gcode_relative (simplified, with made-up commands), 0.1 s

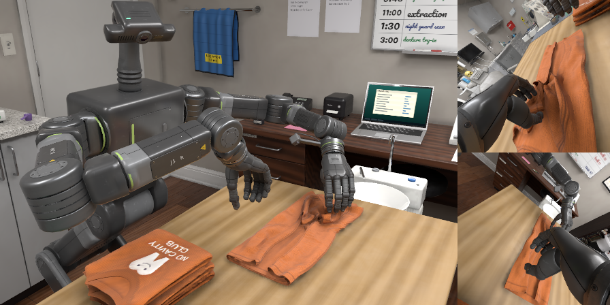R 417 -39 121, 0 0 -100, 0 100 0, 34, tips 15 22 124, 21 71 125, 4 72 125, -13 72 122, -27 74 109. L 535 203 35, 13 -22 -97, -50 83 -25, 40, tips 15 -20 124, 21 -74 125, 4 -75 125, -12 -75 122, -28 -77 109. Base. Camera 882 -752 543, -54 77 -34, 82 57 -2

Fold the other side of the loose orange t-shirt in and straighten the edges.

T1 G91 G1 X0.0 Y0.0 Z0.0 A0.0 B0.0 C0.0 S33.7
T2 G91 G1 X0.0 Y0.1 Z-0.4 A0.0 B0.0 C0.0 S39.3
